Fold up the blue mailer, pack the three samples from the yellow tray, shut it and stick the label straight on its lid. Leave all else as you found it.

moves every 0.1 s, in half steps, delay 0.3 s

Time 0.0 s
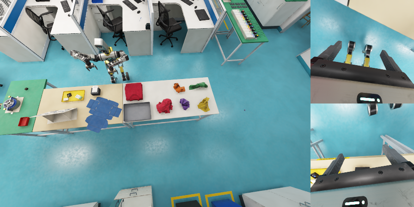C569 R271869537500600500597500524110e213826579 L351880524500600500403500476110e404838572

hold
R500496500 L500496500
R500486500e500486500 L500486500e500486500
R500470500e500470500 L500470500e500470500
R500458500e500460500 L500458500e500460500
R500450500e501456501 L500450500e497456500
R500450500e501456501 L500452500e497456500
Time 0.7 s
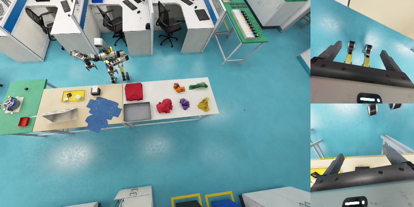C569 R271866537500600500597500524110e213825579 L351877524500600500403500476110e404836572

R500458500e500458500 L499458501e500458500
R500460500e500458500 L500458500e500458500
R500460500e500458500 L500460500e500458500
R500462500e500460500 L500462500e500460500
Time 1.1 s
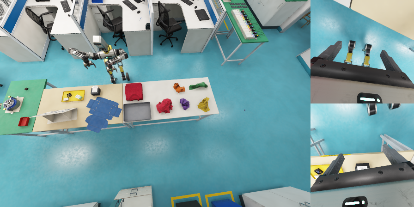C569 R271854537500600500597500524110e213813579 L351866524500600500403500476110e403825572

R500462500e500460500 L500462500e500460500
R500460500e500460500 L500460500e500460500
R500460500e500460500 L500460500e500460500
R500462500e499462499 L500462500e501462499
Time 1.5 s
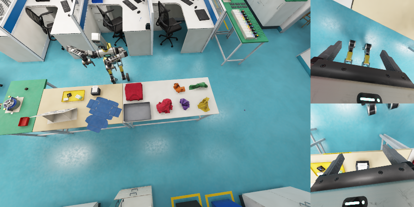C569 R271847537500600500597500524110e214806579 L351858524500600500403500476110e403818572

R500472500e497464497 L500472500e504464499
R500486500e497476497 L500486500e503476500
Le501494499
hold
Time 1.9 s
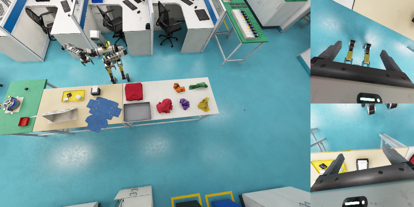C569 R271838537500600500597500524110e213796579 L351849524500600500403500476110e404807572

hold
hold
hold
hold
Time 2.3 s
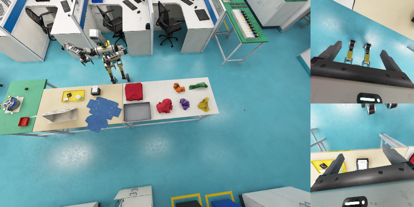C569 R271837537500600500597500524110e213795579 L351849524500600500403500476110e404806572

R496500499500502500500
R489500497497504500500
R483500494497508500500
R477500494497510500500e490504515
R472500494494514500500e487506521
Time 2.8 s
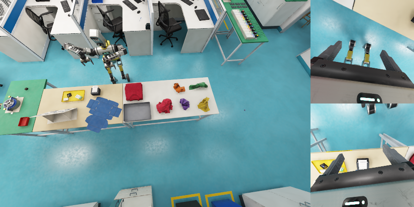C569 R270837537500600500597500523110e213795579 L351848524500600500403500476110e404806572

R466502494493516501500e483512522
R459506492494518500500e480516522
R455506491493520498500e477520525
R452508491493522498500e476522527
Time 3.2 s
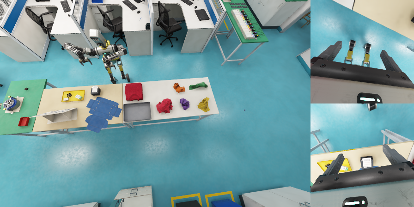C569 R265837536500600496599501514110e210797582 L351848524500600500403500476110e404806572

R449512494493524498500e476526527
R449516494493524498500e473532527
R449520494494524497500e474536525
R452522494493524496500e474540522
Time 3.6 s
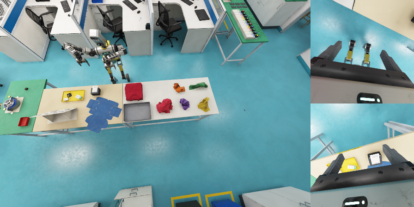C569 R253840534500600491600500496110e204803589 L351848524500600500403500476110e404806572

R455526494493524496500e474546519
R459532495496522496500e477548514
R465536492496520496500e480550508
R473538490496520496500e480552503
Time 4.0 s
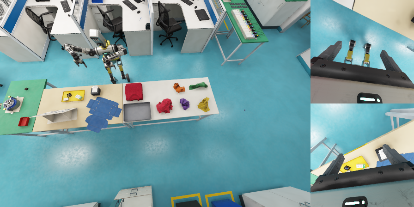C569 R243844533501599486598496480110e199809593 L351848524500600500403500476110e404806572

R480540488496518496500e485552496
R489542486496514496500e487554490
R497540483496512499500e490552481
R506538480496510499500e495548474
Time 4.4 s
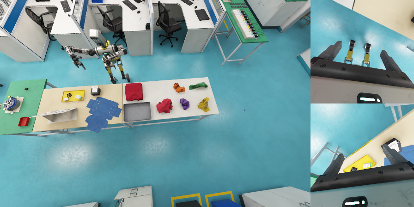C569 R236852531503598482593491465110e194821595 L351848524500600500403500476110e404806572

R513536479494508500500e499544470
R519530476493504501500e500540466
R524524473493502504500e503532460
R530520474491502506500e509522455
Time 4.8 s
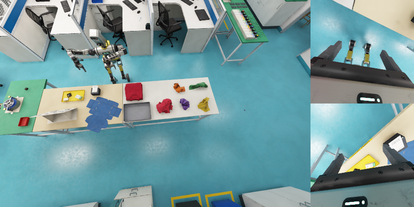C569 R236861527503598479589488457110e192832591 L351848524500600500403500476110e404806572

R533516474490502507500e512520455
R534508472489500508500e513514456
R534502472487498510500e515504458 Le500496500
R533498474486498511500e515494461 Le499500501
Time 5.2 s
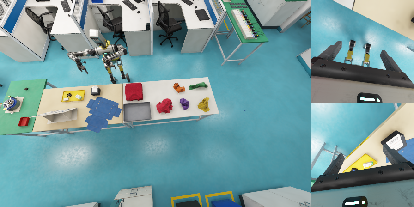C569 R243866520498596472589489456110e194841580 L351848524500600500403500476110e404806572

R534490472481498512500e519490459
R533486474481498512500e520484461
R527484476483498514500e520478466
R521484479483500514500e517474472
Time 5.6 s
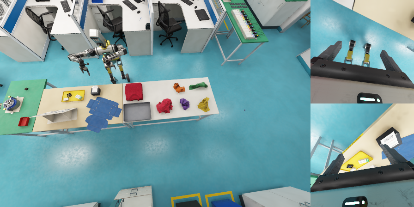C569 R249867515492593464590491458110e196841574 L351848524500600500403500476110e404806572

R519480482481500512500e514478478
R516480485483500511500e513478482
R514480486486500511500e516472482
R510480487486500511500e513472487
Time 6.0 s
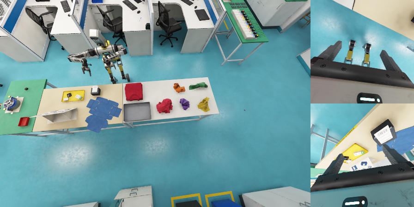C569 R255862510482584450591495460110e201835564 L351848524500600500403500476110e404806572

R509480489486500511500e510476490
R506482492486500508500e510480493
R504484493490500507500e509482494
R503486494491502506500e509484494
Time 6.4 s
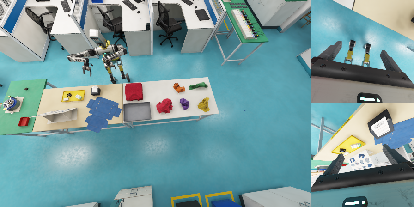C569 R258859507476577442591498460110e204831562 L351848524500600500403500476110e404806572

R503490494493502504500e504490496
R501492496494500503500e503490500
R501496499497500503500
R500498500
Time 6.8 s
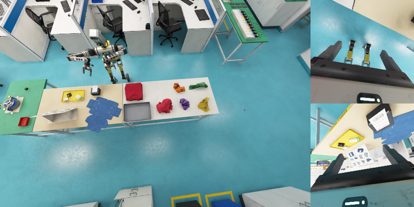C569 R259855505471571435591500459110e206826560 L351848524500600500403500476110e404806572

R500500500
hold
hold
L535496522487484490500
L573494543476466478500
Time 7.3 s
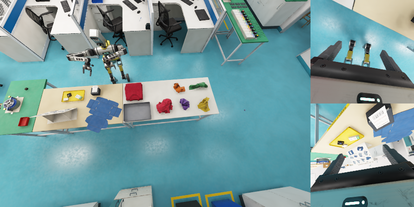C569 R259854505470570435591500459110e206825560 L351848524500600500403500476110e404806572

L588490554471460476500
L584490552472462474500
L584490552473462476500
L586490553473460476500e537480567
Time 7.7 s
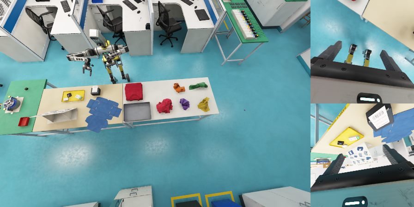C569 R259854505470570435591500459110e206825560 L361847530511599489409506460110e410803578

L586490553472460474500e530482565
L584488555472460474500e523478567
L584488555473460476500e519478571
L586488556473462476500e519488565
